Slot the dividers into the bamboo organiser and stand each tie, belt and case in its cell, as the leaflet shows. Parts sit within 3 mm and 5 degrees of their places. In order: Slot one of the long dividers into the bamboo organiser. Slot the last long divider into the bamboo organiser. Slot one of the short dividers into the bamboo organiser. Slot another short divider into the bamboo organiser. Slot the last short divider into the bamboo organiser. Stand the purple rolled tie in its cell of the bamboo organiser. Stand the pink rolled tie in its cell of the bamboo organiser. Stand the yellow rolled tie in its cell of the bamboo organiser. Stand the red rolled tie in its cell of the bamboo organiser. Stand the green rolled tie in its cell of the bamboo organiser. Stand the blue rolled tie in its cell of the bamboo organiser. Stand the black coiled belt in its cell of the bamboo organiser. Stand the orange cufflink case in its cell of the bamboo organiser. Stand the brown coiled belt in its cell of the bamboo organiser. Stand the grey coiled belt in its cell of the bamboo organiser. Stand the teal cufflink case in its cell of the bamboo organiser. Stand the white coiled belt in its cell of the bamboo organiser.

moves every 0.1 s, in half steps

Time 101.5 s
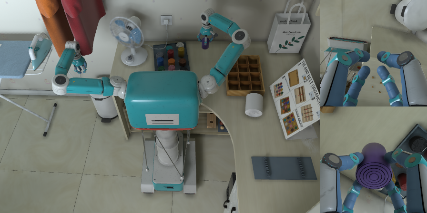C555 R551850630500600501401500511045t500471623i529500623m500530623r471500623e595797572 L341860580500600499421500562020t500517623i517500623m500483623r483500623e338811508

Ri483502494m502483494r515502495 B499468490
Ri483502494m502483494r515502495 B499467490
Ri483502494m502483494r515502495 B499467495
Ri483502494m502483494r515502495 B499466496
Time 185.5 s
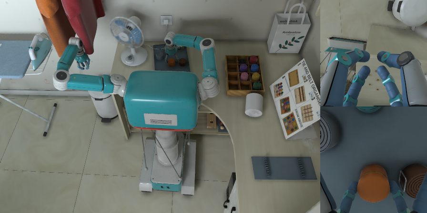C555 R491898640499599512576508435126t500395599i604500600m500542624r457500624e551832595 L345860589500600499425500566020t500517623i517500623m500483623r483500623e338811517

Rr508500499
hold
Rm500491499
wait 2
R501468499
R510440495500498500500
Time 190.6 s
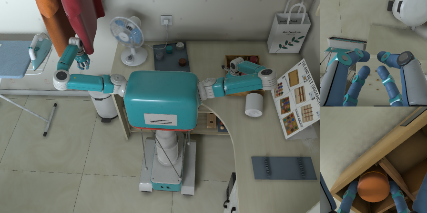C555 R591897572492599508600508503126t500395599i604500600m500542624r458500624e624813509 L345860588500600499425500566020t500517623i517500623m500483623r483500623e338811517

hold
Rm500504500r496500500
Rm500507500r493500500
Rm500509500r490500500
Rm500510499r488500499
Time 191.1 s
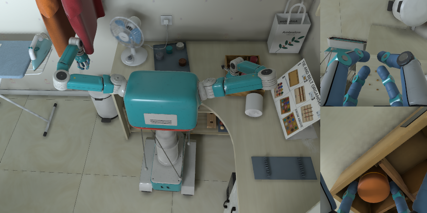C555 R591897573492599508600508503126t500395599i604500600m500545624r455500624e624813510 L345860589500600499425500566020t500517623i517500623m500483623r483500623e338811517

Rm500511499r487500499
hold
Rr487500498
Rm500510498r488500498
R503498494499502501500r489500498
hold
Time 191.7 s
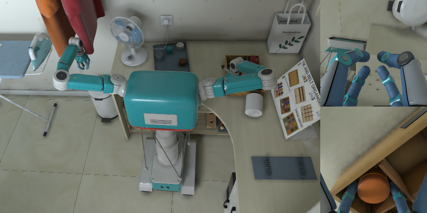C555 R591897573492599508600508503126t500395599i604500600m500545624r455500624e624813510 L345860589500600499425500566020t500517623i517500623m500483623r483500623e338811517

Rm500510499
Rm500510500
Rr490500499
R504496493m500508500
R504482493m500507500
R503464494r490500500
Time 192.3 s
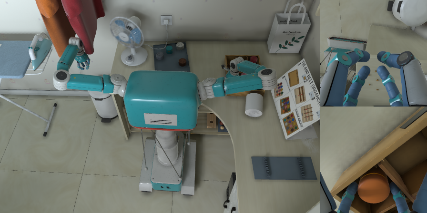C555 R591896573491599507600509503126t500395599i604500600m500547624r453500623e624813509 L345860589500600499425500566020t500517623i517500623m500483623r483500623e338811517

R499454499500498500500m500504500r492500500
R492452509501494499500m500498500r501500501
R476460532500484500500m500495499r506500500
R457470552500472500500r507500500
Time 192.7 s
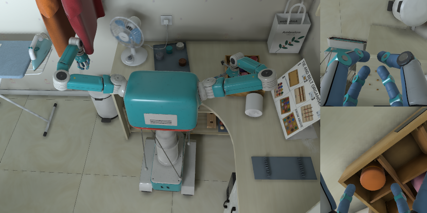C555 R589887575491599507599508508126t500395599i604500600m500549624r448500624e623812510 L345859588500600499425500566020t500517623i517500623m500483623r483500623e338811517

R447482566500466500500
R444490568500464500500
R443496567500462500500e494516601
R443498567500462500500e486510597
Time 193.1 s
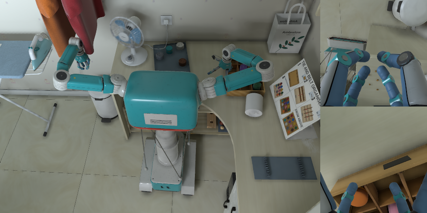C555 R577885589490599504594509534126t500395599i604500600m500547623r453500624e624816530 L345859588500600500425500566020t500517623i517500623m500483623r483500623e338811517

R443496564501462499500
R441496560501462501500
R438496557501462501500
R435496555501464501500
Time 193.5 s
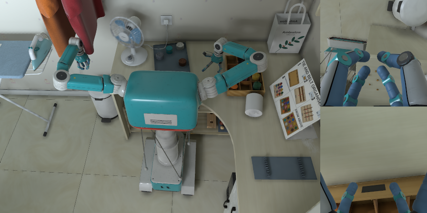C555 R564885603488599501580509559126t500395599i604500600m500547623r453500624e618819549 L345859588500600499425500566020t500517623i517500623m500483623r483500623e338811517

R432496549500464500500
R431498545500464500500
R428498539501462499500
R425496537503462500500
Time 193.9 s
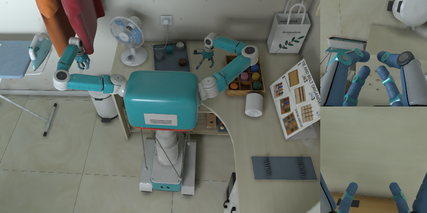C555 R552885612488599498564509576126t500395599i604500600m500547623r453500624e608822566 L345859588500600499425500566020t500517623i517500623m500483623r483500623e338811517

R422496531501462501500
R420498527500464500500e441506557
R419498523500464500500e434504556
R416496520500462500500e432506552
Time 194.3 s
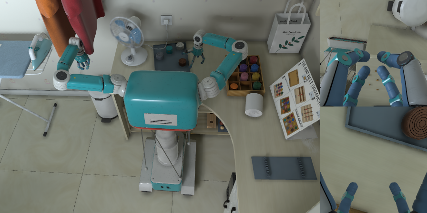C555 R532885619489599495537509593126t500395599i604500600m500547623r453500624e595824579 L345860589500600499425500566020t500517623i517500623m500483623r483500623e338811517

R416496517501462501500e429508546
R414498519501464501500
R416504517500464500500
R420510516500466500500
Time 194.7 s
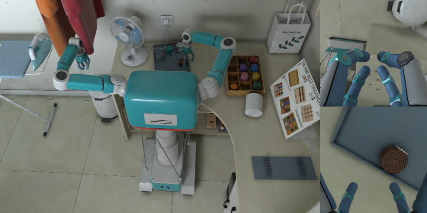C555 R514885623491599492510509599126t500395599i604500600m500547623r453500624e579826588 L345860589500600499425500566020t500517623i517500623m500483623r483500623e338811517

R440518512501474501500
R462522508501484501500
R483516503500492500500
hold
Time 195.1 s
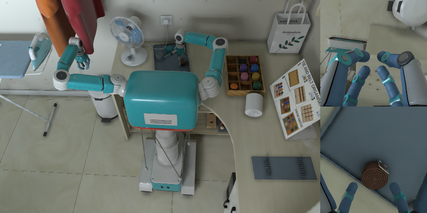C555 R505890625492599490496509599126t500395599i604500600m500547623r453500624e570829592 L345860589500600499425500566020t500517623i517500623m500483623r483500623e338811517

hold
hold
hold
Rm500510500r489500500
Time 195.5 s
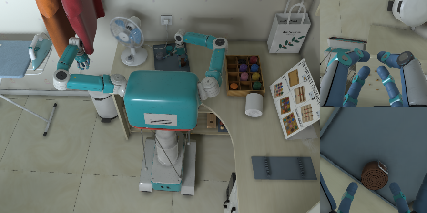C555 R505890625492599490496509599126t500395599i604500600m500547623r453500624e570829592 L345860589500600499425500566020t500517623i517500623m500483623r483500623e338811517

hold
Rm500509500
hold
hold
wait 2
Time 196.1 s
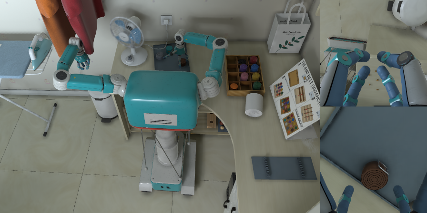C555 R505890625492599490496509599126t500395599i604500600m500557623r442500624e570829592 L345860589500600499425500566020t500517623i517500623m500483623r483500623e338811517

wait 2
R501512501
R502528504
R502538504
R501536501
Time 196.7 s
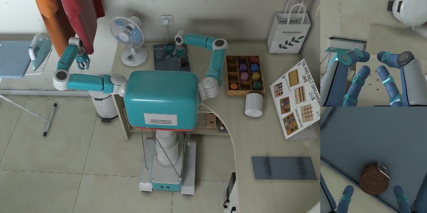C555 R505895626492599490496509599126t500395599i604500600m500557623r442500624e569832592 L345860589500600499425500566020t500517623i517500623m500483623r483500623e338811517

R501530499
R500522497
R499512499
hold
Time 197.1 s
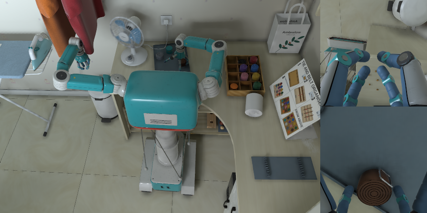C555 R505900626492599490496509599126t500395599i604500600m500557623r442500624e569835592 L345860589500600499425500566020t500517623i517500623m500483623r483500623e338811517

hold
R501496499
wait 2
Rm500487501r513500501
hold
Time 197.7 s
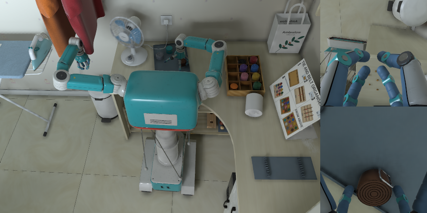C555 R505900626492599490496509599126t500395599i604500600m500555624r444500624e569835592 L345860589500600499425500566020t500517623i517500623m500483623r483500623e338811517

Rm500487500r513500500
Rm500487499r513500499
Rm500487499r513500499
Rm500487499r513500499
Rm500487499r513500499
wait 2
